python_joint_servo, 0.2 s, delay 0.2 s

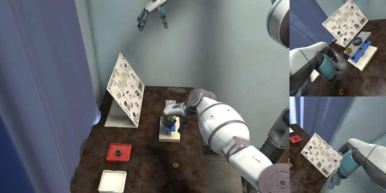R joints -4 146 -36 109 33 17 101, 529 -625 469, 0 0 -100, 100 0 0, 119, tips 21 -14 152, 30 130 154, 6 130 155. L joints 70 29 -89 115 31 -64 56, 530 -122 168, 1 -2 -100, -78 62 -2, 24, tips 21 -27 153, 22 -89 154, 9 -54 93. Torso joints 560. Base. Camera 786 710 976, -12 -80 -59, -99 16 -2
right.servo_j([-0.069, 2.546, -0.629, 1.894, 0.577, 0.293, 1.758])
right.gripper.move(0.119)
right.move_thumb(0.021, -0.014, 0.152)
right.move_index(0.030, 0.130, 0.154)
right.move_middle(0.006, 0.130, 0.155)
left.servo_j([1.219, 0.502, -1.558, 2.013, 0.544, -1.121, 0.972])
left.gripper.move(0.024)
left.move_thumb(0.021, -0.027, 0.153)
left.move_index(0.022, -0.089, 0.154)
left.move_middle(0.009, -0.054, 0.093)
torso.move(0.560)
base.move(0.000, 0.000, 0.000)

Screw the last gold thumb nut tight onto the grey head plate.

right.servo_j([-0.067, 2.548, -0.629, 1.895, 0.577, 0.293, 1.758])
left.servo_j([1.088, 0.580, -1.554, 2.002, 0.343, -1.177, 1.179])
left.move_middle(0.009, -0.055, 0.093)
